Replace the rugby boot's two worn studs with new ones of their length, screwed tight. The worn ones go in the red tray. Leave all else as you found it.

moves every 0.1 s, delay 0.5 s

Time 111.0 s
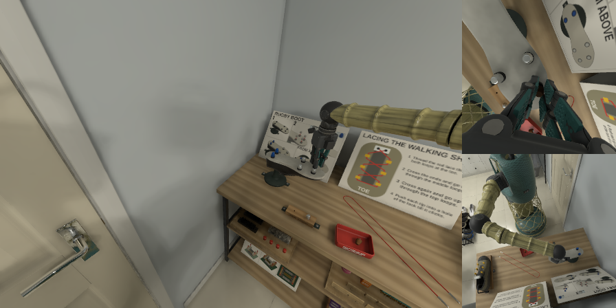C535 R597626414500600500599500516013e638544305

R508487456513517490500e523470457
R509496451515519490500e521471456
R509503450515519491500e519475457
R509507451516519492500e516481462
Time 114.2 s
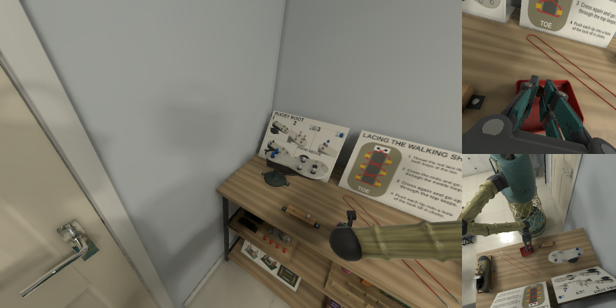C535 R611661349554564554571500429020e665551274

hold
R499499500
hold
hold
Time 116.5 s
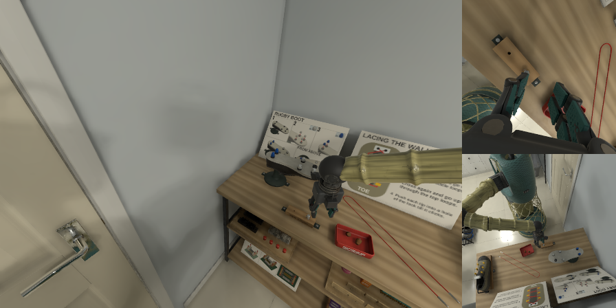C534 R584645364512599512599488498049e652531281

hold
hold
R500504501500500500492
R500510501500500500479
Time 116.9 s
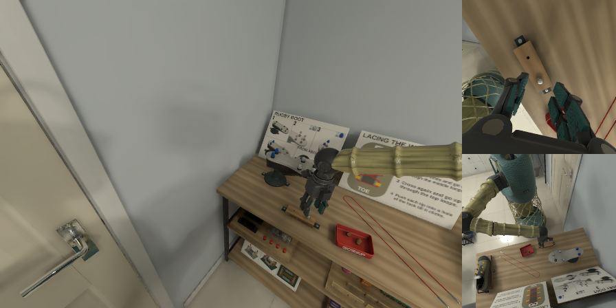C535 R579649368500600500599500516049e651538288

R501517502
R501521502
R501520500
R500515500e501510504
R499510500
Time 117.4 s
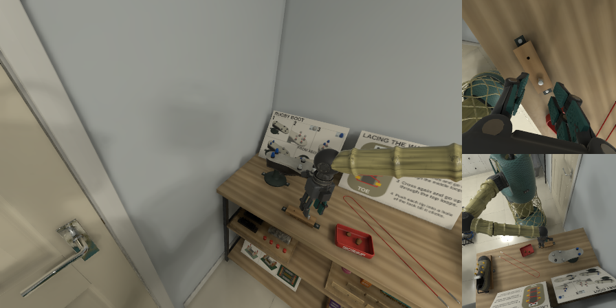C535 R579650368500600500599500516046e651539288

R500507500500500500503
R500503500500500500503
R499500500500500500495
R500500500500500500469
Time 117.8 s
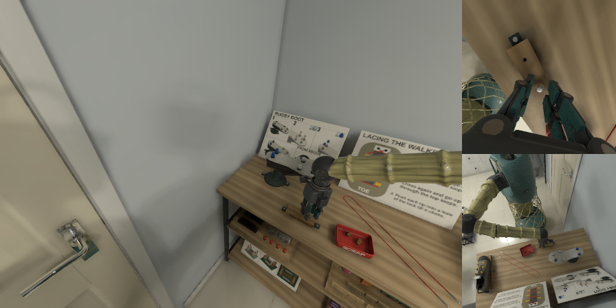C535 R579658369500600500599500516028e650542291

hold
hold
hold
hold
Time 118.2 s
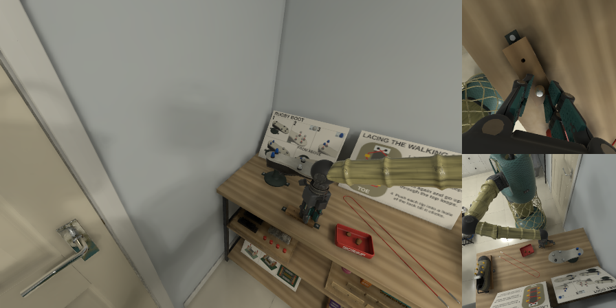C535 R579661369500600500599500516031e651545292

hold
R499493500
R499483500
R501469503e501485491
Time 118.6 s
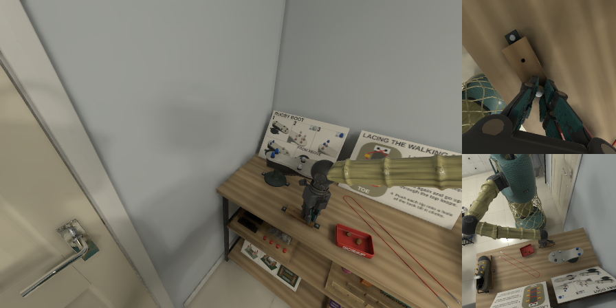C535 R580661369500600500599500516013e651545292

R502459506e501484490
R504452512499501500500e499482491
R505451517499502500500e496481493
R506451520e494481495
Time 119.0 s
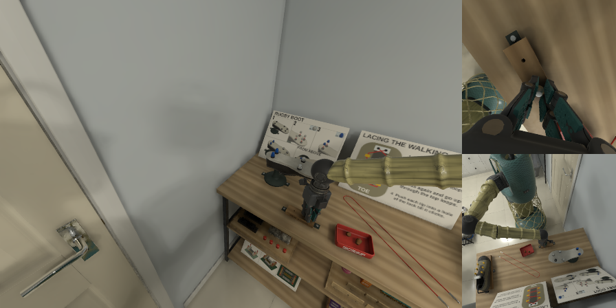C535 R579659369500600500599500516013e651544292

R507453522500501499500e493484498
R510457529500502499500e491488503
R512465535500502500500e489493510
R515476543500502500500e487499516
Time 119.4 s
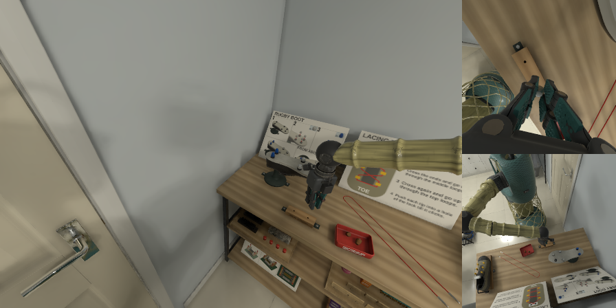C535 R581641373500600500599500515013e651537288

R517487547500503500500e484505523
R518496549501503499500e482510526
R517502548501502499500e481513527
R513512539e484516525
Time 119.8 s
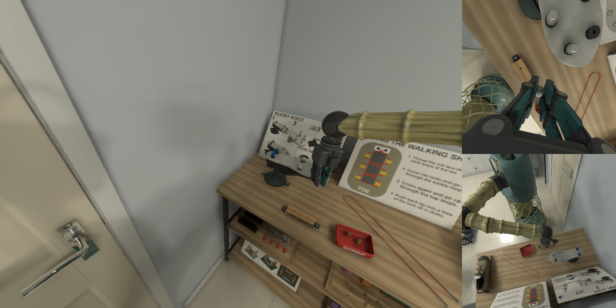C534 R585621384500600500599500513013e648530287

R510520528501501499500e490516518
R506519515
R502513505
hold
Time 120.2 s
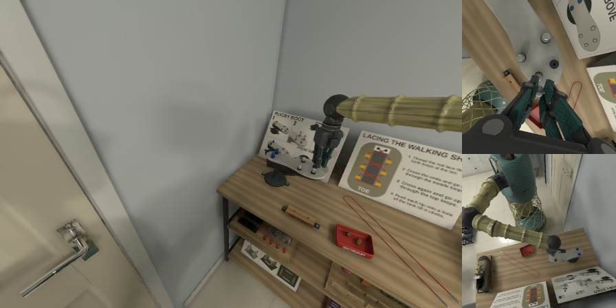C535 R592616404499600499600501509013e641532296

R499502499
hold
hold
hold
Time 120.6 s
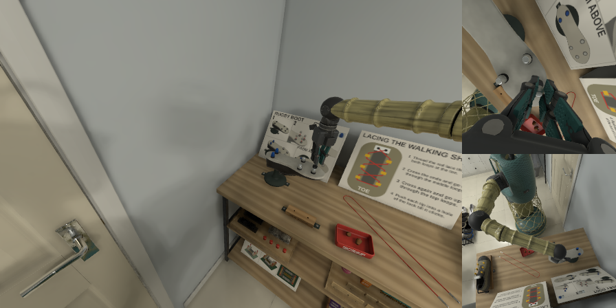C535 R596622415500600499600500508013e636538304

hold
R500501500
R500502500
R500504500
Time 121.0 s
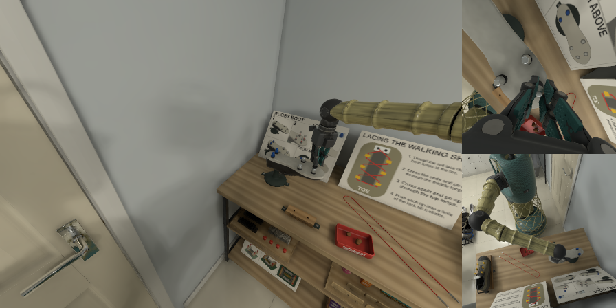C535 R596624415500600500600500508013e636539305

R499505500
R499506499
R500506499
R500504500
R500503500
hold
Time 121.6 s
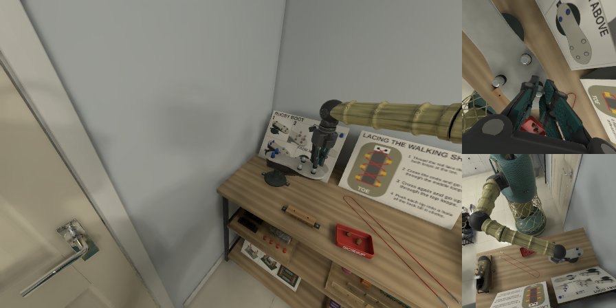C535 R596625415500600500600500508013e636539305

hold
R500503500501522500500e493487500
R500503500501544500500
R500503500501552500500
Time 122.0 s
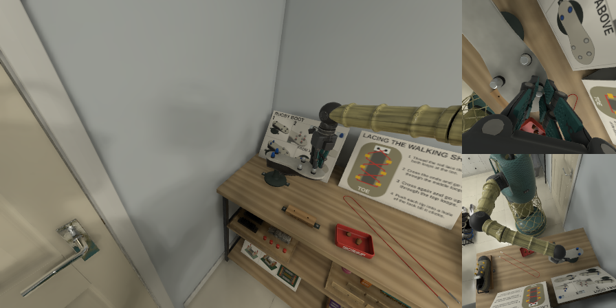C534 R596627415500600500600500508013e636540306

R500503500501554500500
R500503500500554499500
R500503500500554499500
R500503500501555499500
R500503500501555499500e485485502
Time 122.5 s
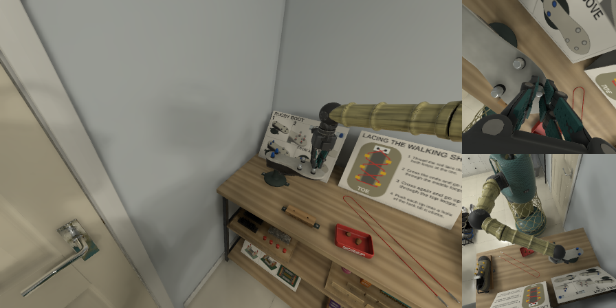C534 R596627415500600500597500476013e633536306

R500503500501555499500
R500503500501555500500
R500503500501556500500
R500503500500557499500e478484504
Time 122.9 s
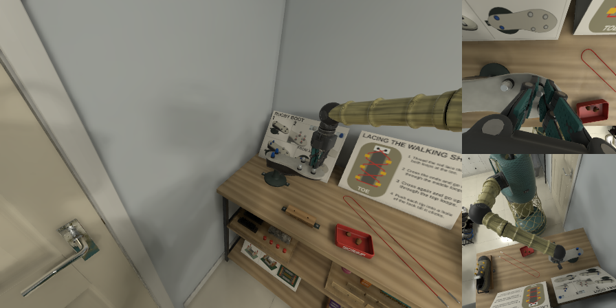C534 R596627415499600500550500413013e627528306

R500503500500557499500
R500503500501558499500
R500503500501560499500
R500503500501560499500e470486506
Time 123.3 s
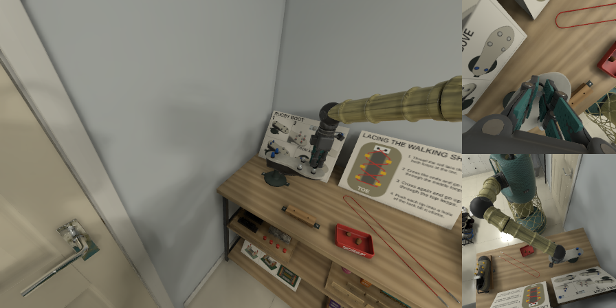C534 R596627415499600500470500405013e620521307

R499503500500560499500
R499503500500560500500
R499503500501560499500
R499503500501560499500
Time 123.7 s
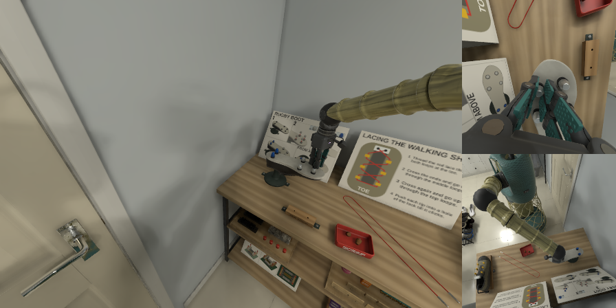C534 R596627415499600500408500461013e610514309

R499503500500559500500e465494508
R499503500500554500500
R499503500501548499500e473498506
R499503500500547499500e478500505
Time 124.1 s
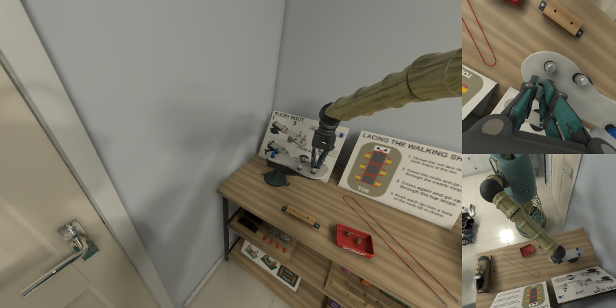C534 R596627415499600500412499547013e597508311

R499503500500552500500
R498502500501558500500
R498501500501559499500
R498499500501560499500
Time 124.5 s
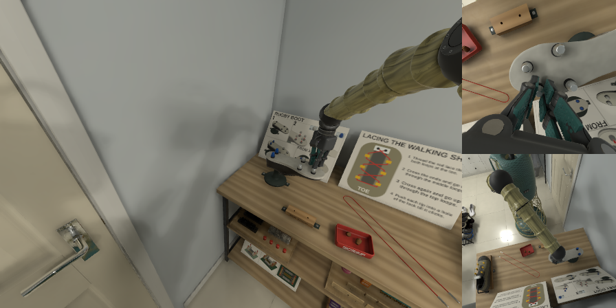C534 R596628415499600500479500598013e582505314

R498497500501560500500e464505507
R498495500501552500500
R498494500500530499500
hold
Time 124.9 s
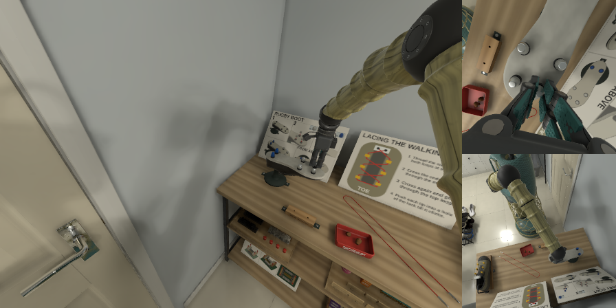C534 R596628414499600500554500584013e570504316

hold
R498494500501500500514
R498494500501500500509
R498496500
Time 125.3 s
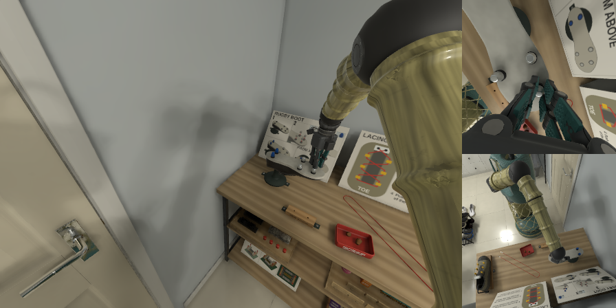C535 R596628414499600500599501515013e555507319

hold
hold
R500500500499482500500
R500500499499458500500
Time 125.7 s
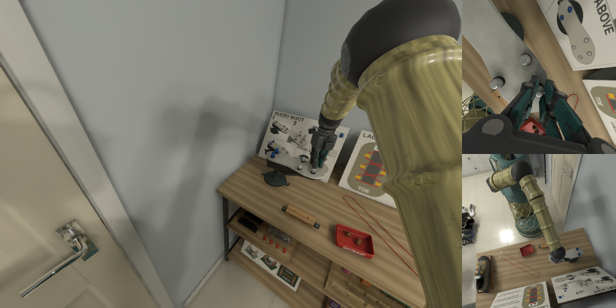C535 R596627414500600500600500506017e553507319

R501500499500444500500e535492492
R501501500500441500500
R501500500499441500500
R500500500499440500500e539498492
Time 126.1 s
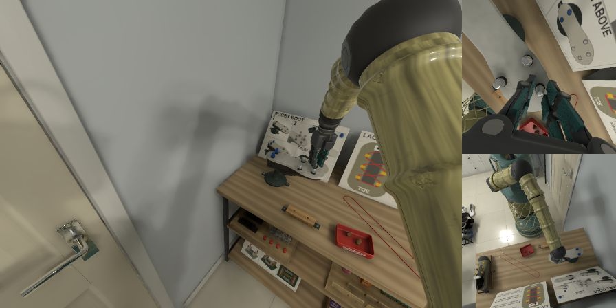C535 R596627414500600500600500507022e553507319

R500500500499441500500
R501501499499441500500
R500501500499441501500e539504492
R499500500499442501500
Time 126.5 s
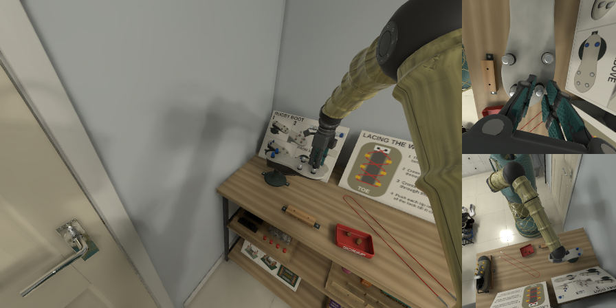C535 R596626414500600500569500572022e565504317

R500500500500441500500
R500501500500441500500e536511493
R500500500499441500500
R501501500499441500500
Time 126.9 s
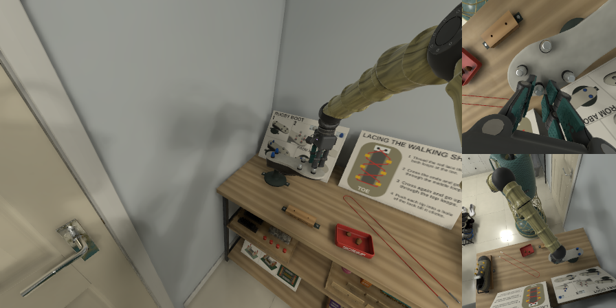C535 R596627414501600500485500599022e581504314

R500501500499441500500e533516494
R499501500499441500500
R500500500499442501500
R500501500499443501500
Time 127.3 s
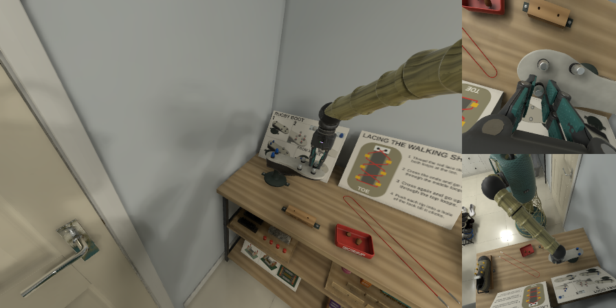C535 R596627414500600500414500550022e597507311

R500500500499443500500e523517496
R499501500499444500500
R499501500500444500500
R499501499500446500500e519517497
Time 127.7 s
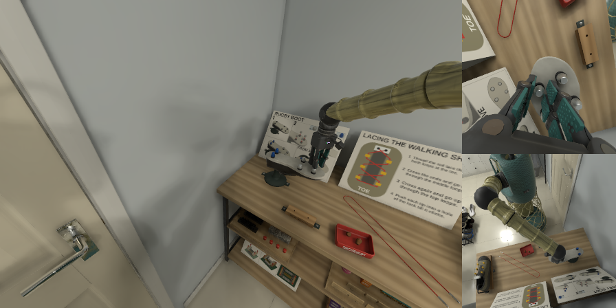C535 R596627415501600500407501464022e611514308

R500499499499455500478
R500500500499476500500
hold
R500500500
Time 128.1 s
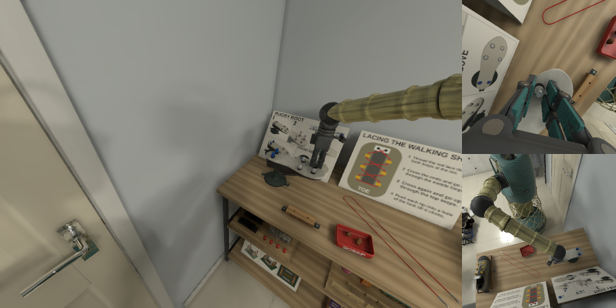C535 R596627415500600500467500406022e621521307

R500500500500509500500
R500500500501529500500
R500500500501547500500e488487501
R500500500501555500500
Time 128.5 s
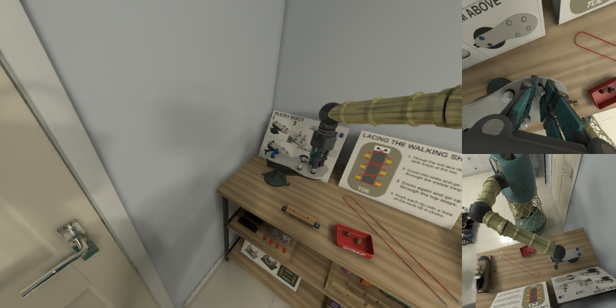C535 R596627414500600500529500404014e626527306

R500500500501556500500
R501500500501556499500e479483503
R501500500501557499500
R501500500501558499500
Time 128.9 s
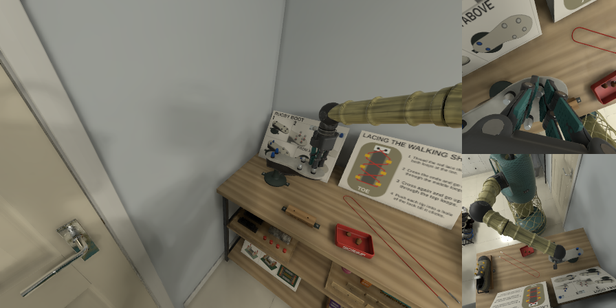C535 R596627414500600500510500401014e625525307

R501500500500559499500
R501500500500559499500e472484505
R501500500501559499500
R501500500501559499500
